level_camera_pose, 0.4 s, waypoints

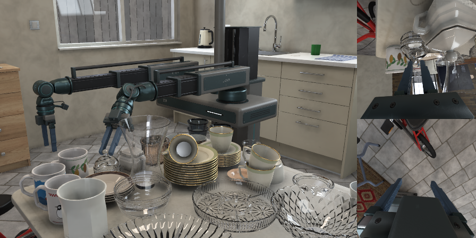R -532 479 1299, 0 100 0, -65 0 76, 80. L -222 370 957, -18 56 -81, 97 -2 -22, 20. Camera 1192, 0 27 96, 100 1 0
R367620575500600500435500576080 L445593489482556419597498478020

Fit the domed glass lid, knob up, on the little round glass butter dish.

L445593489482556419597498478043
